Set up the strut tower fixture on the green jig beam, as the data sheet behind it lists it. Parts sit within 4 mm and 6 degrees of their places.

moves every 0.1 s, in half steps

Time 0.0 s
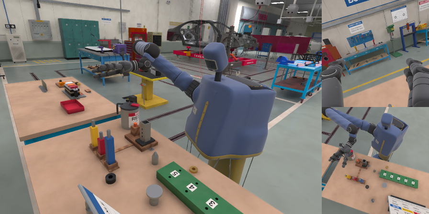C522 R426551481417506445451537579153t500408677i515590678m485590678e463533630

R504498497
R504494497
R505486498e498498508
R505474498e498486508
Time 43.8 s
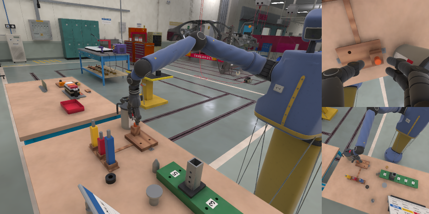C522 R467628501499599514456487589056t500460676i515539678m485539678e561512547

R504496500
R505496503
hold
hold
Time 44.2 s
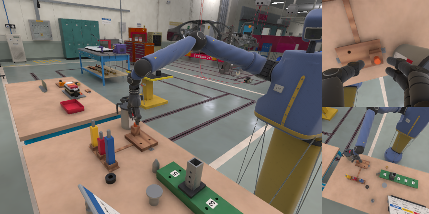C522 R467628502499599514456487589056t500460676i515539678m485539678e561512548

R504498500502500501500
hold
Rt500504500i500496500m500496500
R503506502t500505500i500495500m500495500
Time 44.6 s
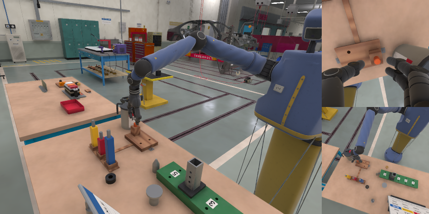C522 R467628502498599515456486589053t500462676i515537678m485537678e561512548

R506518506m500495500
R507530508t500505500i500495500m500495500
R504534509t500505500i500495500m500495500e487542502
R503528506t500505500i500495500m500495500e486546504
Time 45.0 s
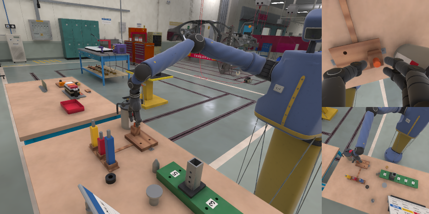C522 R468634503498599515456486589042t500467676i515532678m485532678e559515550

R504520505t500505500i500495500m500495500e488540500
R503506502t500504500i500495500m500495500
Rt500504500i500495500m500495500
Rt500504500i500495500m500495500
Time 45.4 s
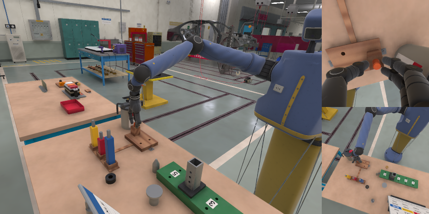C522 R468637504498599515456486589030t500473676i515525678m485525678e558519551

Rt500504500i500495500m500495500
Rt500504500i500495500m500495500
Rt500504500i500495500m500495500
R504500500t500504500i500495500m500495500
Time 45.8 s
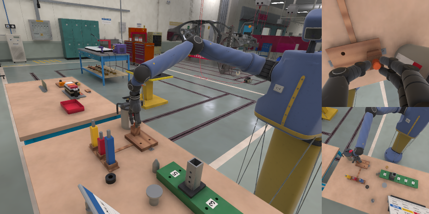C522 R467637504498599515456486589020t500478676i515520678m485520678e558519551

R504500500t500504500i500495500m500495500
Rt500504500i500495500m500495500
Rt500504500i500499500m500494500
Rt500503499i500498499m500497499
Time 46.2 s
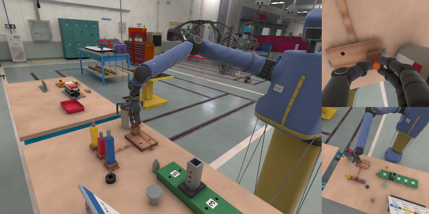C522 R468638504498599515456486589013t500481677i515516678m485516679e558519552

Rt500508497i500494498m500494497
R503498499t500512495i500490496m500491496
Rt500509496i500493497m500494497
Rt500510496i500491497m500493497
hold
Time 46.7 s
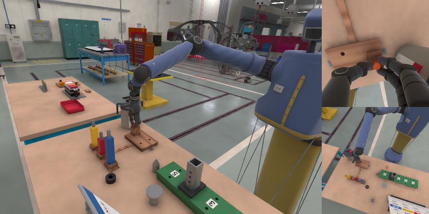C522 R467638504498599515456486589010t500483676i515516678m485514678e558519551

R505494498t500510496m500492497
R505482498i500491497
R504466500t500511496
R503450499
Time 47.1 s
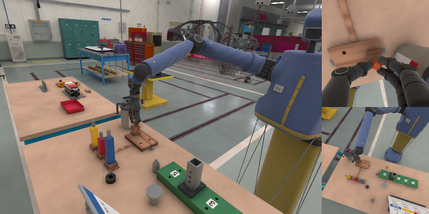C522 R467633504498599515456486589010t500483676i515515678m485514678e558517552

R503442499i500490496
R505440498m500491497
R506442497t500513495i500489496m500490497
R522448485499500502500
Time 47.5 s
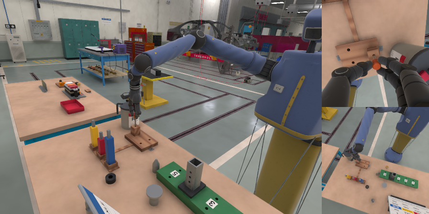C522 R468621504498599515456486589009t500483676i515515678m485514678e561510551

R543462473496498503500m500490496
R560476463491494508500
R572492453485490514500
R583502446479488520500e500490606
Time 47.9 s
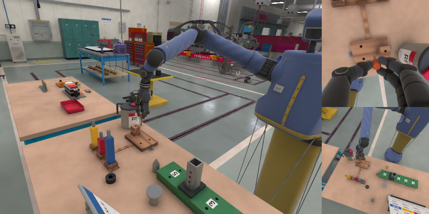C522 R481618494488599506452489587009t500483676i515515678m485514678e563501565

R585506442477488521500e493522611
R587508439474488522500
R588512437471488523500
R589512435471490523500
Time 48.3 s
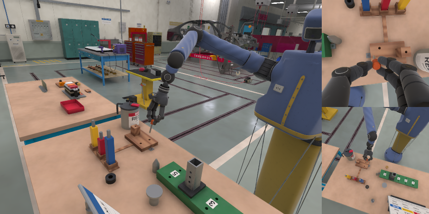C522 R499620481471595486446496584009t500483676i515515678m485514678e563504587

R591512436469492522500
R591514436470492520500
R588516437470494520500e495536538
R585518438470496520500e492538523
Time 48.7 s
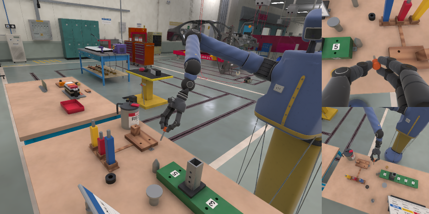C522 R518623467458584465442505581009t500483676i515515678m485514678e562509596

R586516436470496520500e488546514
R586518436470498520500e483554497
R586520436469502522500e480556482
R586518436469504522500e478558465
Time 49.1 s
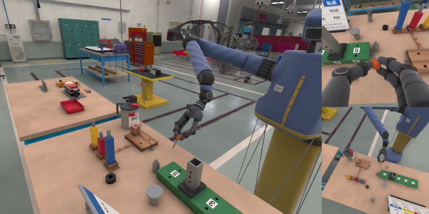C522 R536627452445566449441513580009t500483676i515515678m485514678e559518593

R588518433471504523500e478554442
R585520431471506523500e479552419
R583522430471508523500e480564406
R583522430474510522500e483576392
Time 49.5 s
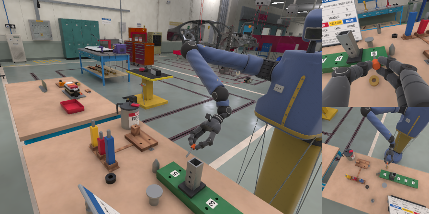C522 R554631437433545441443520580009t500483676i515515678m485514678e554529575

R576520430476512523500e493570374
R571518427476512523500e507550357
R567518423476512523500e518530338
R549516425478512522500
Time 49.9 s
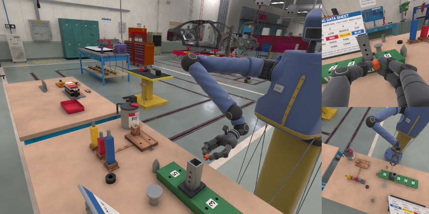C522 R567634422422523442447526581009t500483676i515515678m485514678e554546548

R528510431482510520500
R506506448488506514500
R493502468492504509500
R492500486494504506500
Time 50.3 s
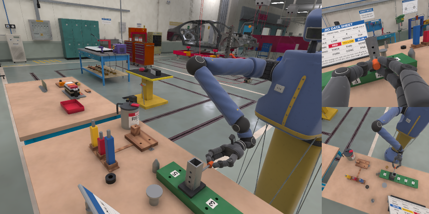C522 R567635412418510444448528581009t500483676i515515678m485513678e559546526

hold
R501498498
hold
hold
hold
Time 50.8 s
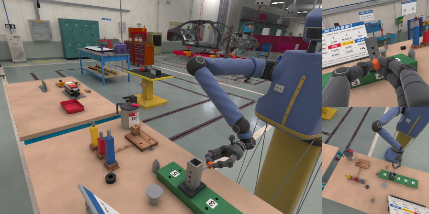C522 R567636412417509445449528581009t500483676i515515678m485513678e560547525

Rt500514494i500489496m500491497
R502500497
hold
hold
hold
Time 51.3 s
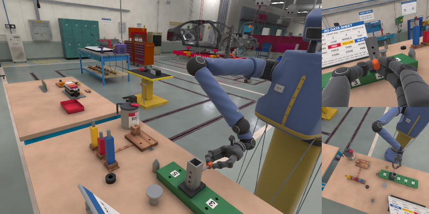C522 R567636412417509445449528581009t500483676i515515678m485514678e560547524

R500498500
R495496497499498502500
R493496496
R493496496499498502500
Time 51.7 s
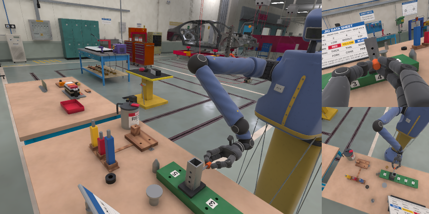C522 R565636412418508444448528580009t500483676i515515678m485514678e561543522

R493496496499498502500
R493494496499498502500
R491496495
R492498493
